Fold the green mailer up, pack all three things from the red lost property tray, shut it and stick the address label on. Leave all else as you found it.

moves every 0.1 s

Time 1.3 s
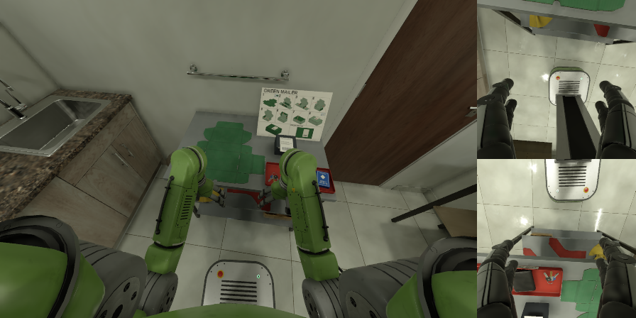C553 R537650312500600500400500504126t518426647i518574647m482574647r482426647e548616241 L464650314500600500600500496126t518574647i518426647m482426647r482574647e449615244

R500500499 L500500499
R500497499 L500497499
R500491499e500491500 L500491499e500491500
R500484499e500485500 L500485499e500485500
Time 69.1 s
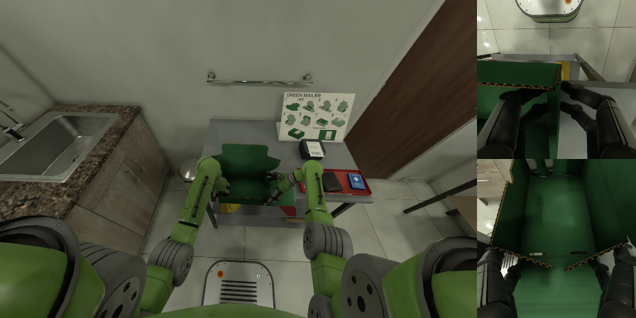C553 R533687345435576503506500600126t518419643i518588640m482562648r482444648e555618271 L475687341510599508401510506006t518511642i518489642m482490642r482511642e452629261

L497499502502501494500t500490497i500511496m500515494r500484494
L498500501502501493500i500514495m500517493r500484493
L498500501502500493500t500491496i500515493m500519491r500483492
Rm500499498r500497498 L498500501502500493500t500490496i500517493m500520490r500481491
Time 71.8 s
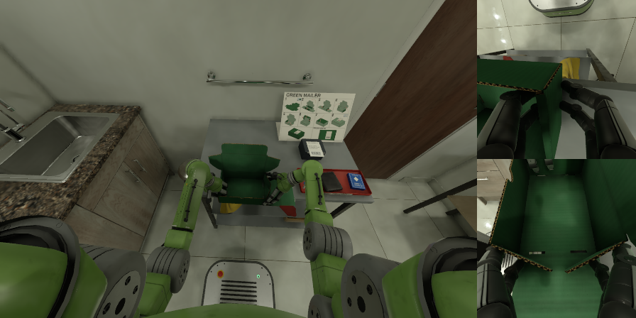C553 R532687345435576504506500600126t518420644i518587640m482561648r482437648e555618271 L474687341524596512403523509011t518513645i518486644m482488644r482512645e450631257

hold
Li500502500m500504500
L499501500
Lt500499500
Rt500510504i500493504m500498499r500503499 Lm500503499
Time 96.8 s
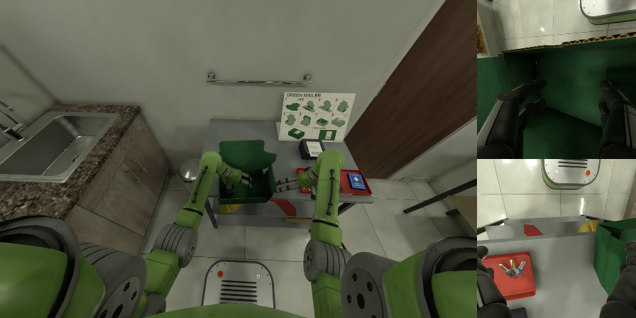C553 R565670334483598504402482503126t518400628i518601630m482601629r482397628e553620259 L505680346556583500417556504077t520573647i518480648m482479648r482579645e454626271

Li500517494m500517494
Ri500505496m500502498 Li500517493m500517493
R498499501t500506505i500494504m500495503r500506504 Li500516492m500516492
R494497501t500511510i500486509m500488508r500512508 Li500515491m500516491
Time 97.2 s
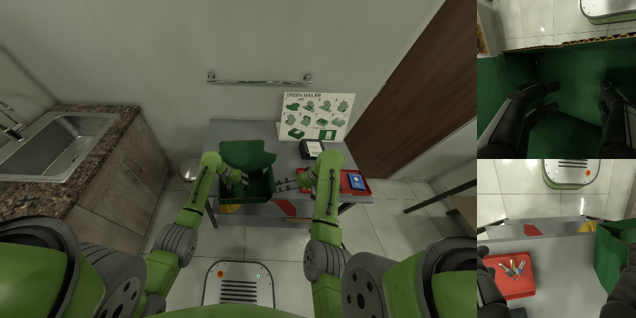C553 R564670334483598504402482503126t518403630i518601629m482599631r482401631e553620259 L505680346556583500417556504057t520574646i518501639m482499640r482579645e454626271

R490494500t500512510i500486509m500487508r500513508 Li500514491m500515491
R488493501t500512509i500487508m500488508r500512508 Li500510492m500512491
R487493501t500512508i500489507m500490506r500510506 Li500507493m500508493
R486493501t500511507i500488508m500488508r500512508 Li500504494m500504494
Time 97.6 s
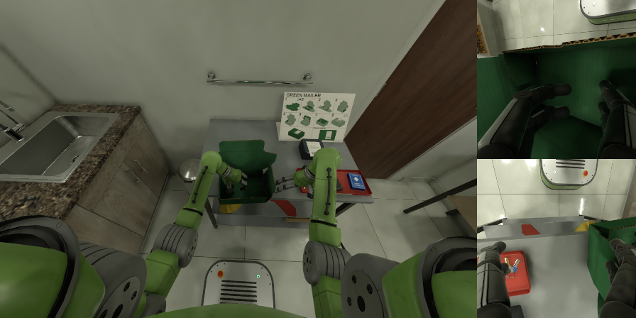C553 R560667334483598504402483503126t518419643i518584640m482584640r482415640e552619259 L505680346556583500417556504044t520573647i518513629m482513629r482579645e454626271

R486494501t500509505i500489507m500488507r500512507 Li500503495m500503495
R486495501501501500500t500508503i500489505m500489505r500512505 Li500502495m500502495
R486496502t500506502i500489503m500488503r500512503 Li500502495m500502495
R486497502502501499500t500505500i500490501m500490501r500510501 Li500502494m500502494
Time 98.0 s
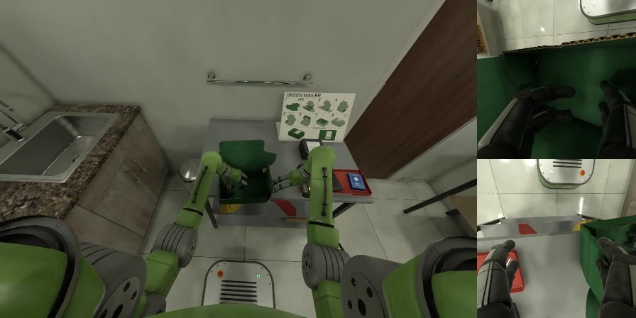C553 R554665335483598505402483503124t518429647i518570647m482569647r482431647e551618257 L505680346556583500417556505042t520574646i518516623m482516623r482579645e454626271

R486498502t500504500i500488500m500488500r500512500
R486500501502501500500t500505500i500488500m500489500r500512500
R487501502t500508500i500488500m500489500r500512500
R489500502t500509500i500488500m500488500r500512500
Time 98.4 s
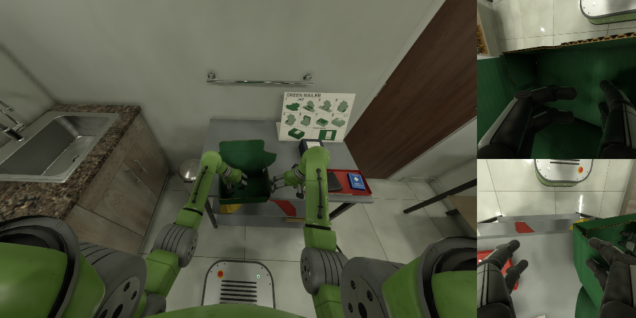C553 R549665335483598508402483503102t518438647i518556646m482555647r482445647e550618256 L505680346556583500417556505041t520574646i518517620m482517620r482579645e454626271

R491500502t500509500i500487500m500489500r500512500
R491500501t500509500i500487500m500489500r500512500
R491499501t500509500i500488500m500488500r500512500
R491499501t500509500i500488500m500488500r500512500 L501509496
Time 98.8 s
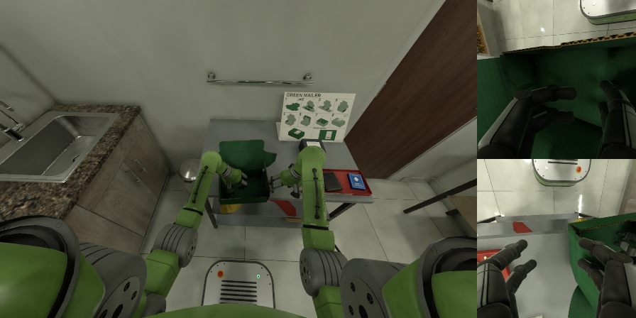C553 R546664335483598508402483503074t518449647i518539646m482540647r482460647e549618255 L505680346556583500417556505041t520574646i518517620m482517620r482578645e454626271

R492499501t500509500i500495500m500489500r500510500
R492499501t500510500i500495500m500495500r500505500
R493499501t500510500i500497500m500496500r500503500
Rt500511500i500497500
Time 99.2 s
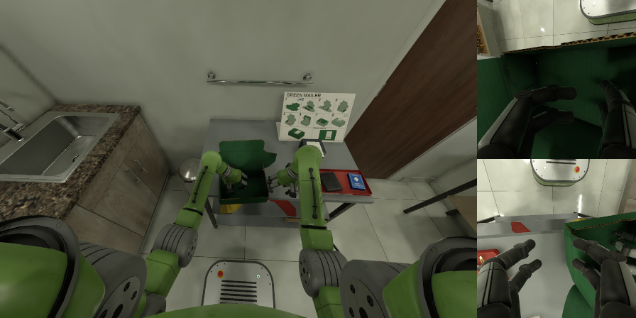C553 R543664335483598508402483503054t518462647i518532646m482533647r482467647e549618255 L505680346556583499417556505041t520574646i518517620m482517620r482578645e454626271

Rt500506499i500490498m500488498r500511498
Rt500516496i500474493m500474492r500527492
Rt500502500i500502501m500502500r500499500
Ri500512503
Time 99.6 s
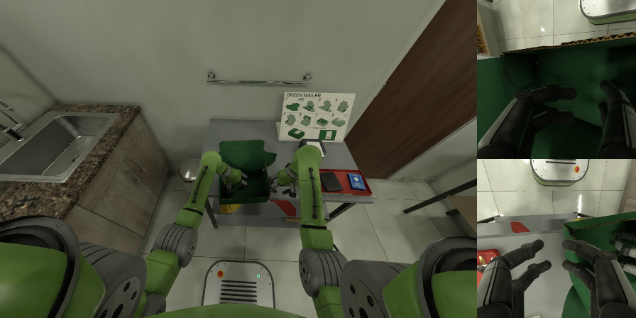C553 R543664335483598508402483503032t518472646i518520645m482521645r482479644e549618255 L505680346556583499417556505041t520574646i518517620m482517620r482578645e454626271

Ri500520504
R499500500i500514501
hold
R499500500i500506500
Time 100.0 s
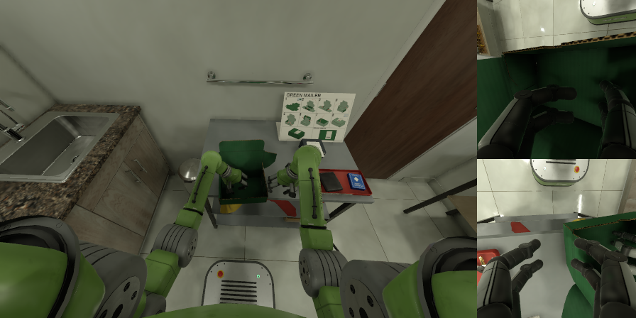C553 R543664335483598508402483503051t518468647i518536647m482531646r482469646e549618255 L505680346556583499417556504041t520574646i518517620m482517620r482578645e454626271

Ri500503500
Ri500502500
R499500501500498500500i500501500
R499500506500489500500i500499500
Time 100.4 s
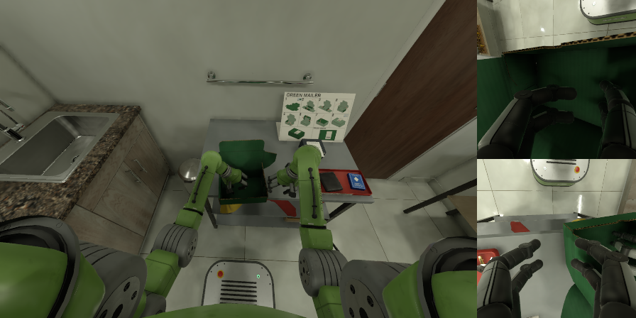C553 R542664335483598507402483501052t518468647i518536647m482531646r482469646e549618255 L505680346556583499417556505041t520574646i518517620m482517620r482578645e454626271

R498500513500479500500
R493500517500484500500i500498500
R487501517500496500500i500498500
R481504510500506501500i500497500
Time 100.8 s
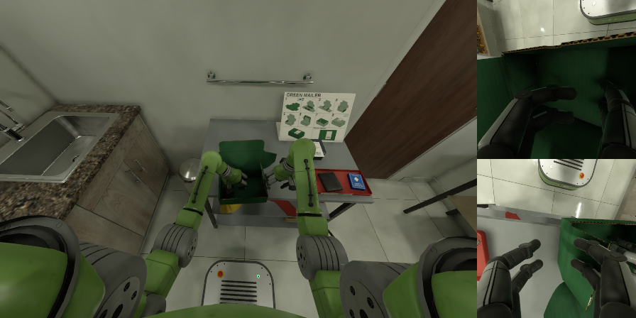C553 R539664341482598504403482485049t518468647i518534647m482531646r482469646e549617263 L505680345556583499417556504041t520574646i518517620m482517620r482578645e454626270

R476507502500509502500
R475513497500506504500i500498500
R477518498500503506500
R481523499500501506500i500504501
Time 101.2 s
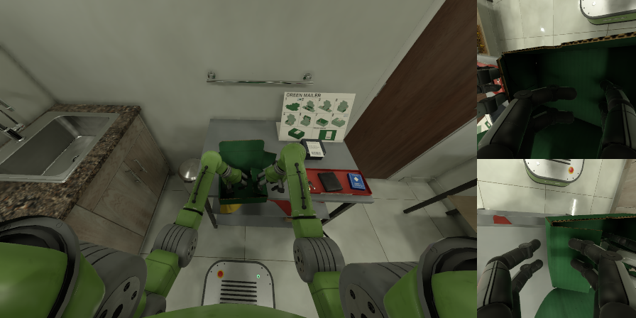C553 R530670341476597505403476493041t518468647i518526646m482531646r482469646e547619262 L505680346556583499417556505041t520574646i518517620m482517620r482578645e454626271

R486526499i500507501
R492527499501500498500i500508501
R495527499501500493500i500506501
R497526499501501489500i500504501
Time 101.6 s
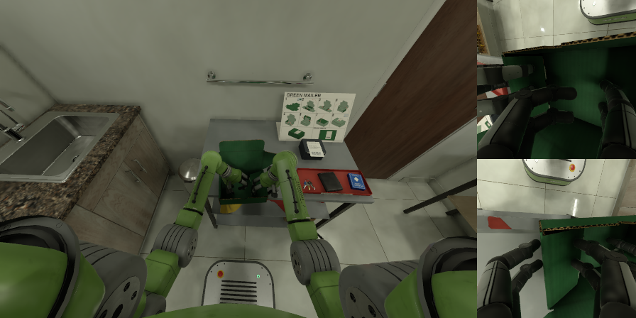C553 R526681341480598505402480492050t518468647i518534647m482531646r482469646e546623261 L505680346556583499417556504041t520574646i518517620m482517620r482578645e455626271

R498524499501501487500
R499516500501501490500i500499500
R500507500
Ri500497500
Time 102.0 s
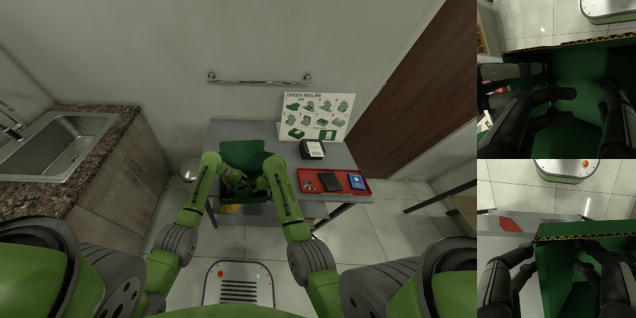C553 R526686341491599506401491493050t518468647i518535647m482532646r482469646e545625261 L505680346556583499417556504040t520573646i518517620m482517620r482578645e455626271

hold
Rt500503500i500500499r500502500
R502501500t500505500m500500501r500504500
R504502500501500500500t500505500r500504500
